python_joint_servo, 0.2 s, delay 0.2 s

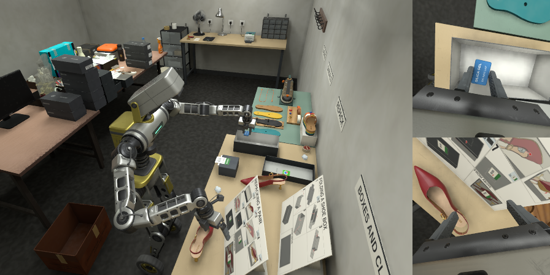R joints 49 57 -42 100 -120 87 -40, 510 -339 189, 34 -1 -94, 88 -34 33, 110. L joints 51 49 -36 62 -137 96 83, 511 511 133, 2 26 -97, 100 -8 0, 35. Torso joints 471. Base. Camera 654 -935 1141, -24 77 -59, 96 28 -1
right.servo_j([0.847, 1.003, -0.734, 1.749, -2.094, 1.519, -0.699])
right.gripper.move(0.110)
left.servo_j([0.897, 0.851, -0.625, 1.089, -2.397, 1.673, 1.453])
left.gripper.move(0.035)
torso.move(0.471)
base.move(0.000, 0.000, 0.000)

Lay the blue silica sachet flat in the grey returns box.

left.servo_j([0.818, 0.805, -0.648, 0.997, -2.417, 1.517, 1.460])
left.gripper.move(0.032)
